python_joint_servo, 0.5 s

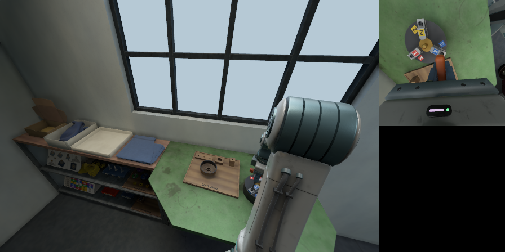R joints 34 14 -4 120 2 46 -86, 387 -247 172, 1 0 -100, -73 68 0, 15. Torso joints 523. Base. Camera 12 137 736, 84 -13 -53, -15 -99 0
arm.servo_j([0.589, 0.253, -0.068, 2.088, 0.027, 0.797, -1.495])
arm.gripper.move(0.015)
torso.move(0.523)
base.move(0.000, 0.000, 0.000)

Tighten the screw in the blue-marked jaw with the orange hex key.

arm.servo_j([0.763, 0.253, 0.133, 2.091, -0.043, 0.793, -2.614])
arm.gripper.move(0.000)
